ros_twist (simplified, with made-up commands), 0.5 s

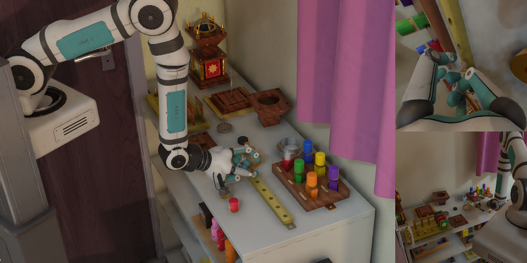R 463 -347 30, 77 -35 -53, 24 93 -26, 30, tips 0 -26 147, -22 7 87, -9 -14 111, -15 22 147, -39 -13 146. Base. Camera -594 -1286 1115, 57 61 -55, 69 -72 -8

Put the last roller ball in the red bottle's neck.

twist: {linear: {x: 0.001, y: 0.001, z: -0.010}, angular: {x: 0.00, y: 0.00, z: 0.00}}
gripper: {position: 0.028}
thumb: {thumb_x: 0.000, thumb_y: 0.013, thumb_z: 0.005}
index: {index_x: 0.000, index_y: 0.000, index_z: 0.000}
middle: {middle_x: 0.000, middle_y: 0.000, middle_z: 0.000}
ring: {ring_x: 0.004, ring_y: -0.008, ring_z: 0.000}
little: {little_x: 0.000, little_y: 0.000, little_z: 0.000}
cmd_vel: {linear: {x: 0.000, y: 0.000}, angular: {z: 0.000}}
